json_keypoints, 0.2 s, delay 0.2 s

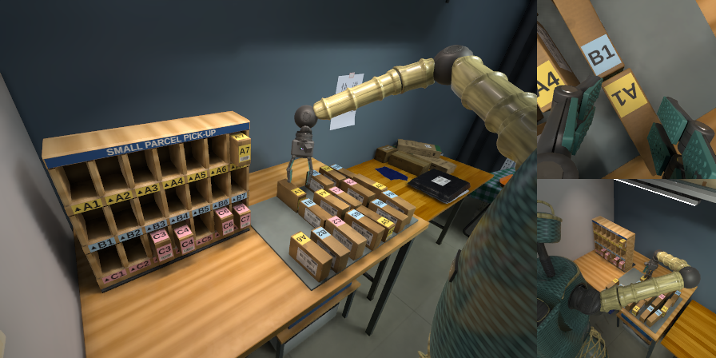R 696 -338 137, -16 28 -95, 89 46 -2, 60. Base. Camera 273 433 649, 51 -69 -51, -79 -61 4
{"arm": {"points": [714.8, -371.9, 250.8, 660.1, -356.7, 137.8, 731.0, -320.3, 136.5]}, "base": [0.0, 0.0, 0.000]}

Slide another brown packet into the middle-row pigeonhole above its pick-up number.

{"arm": {"points": [764.1, -469.0, 248.9, 697.0, -467.3, 141.7, 746.9, -405.1, 141.1]}}
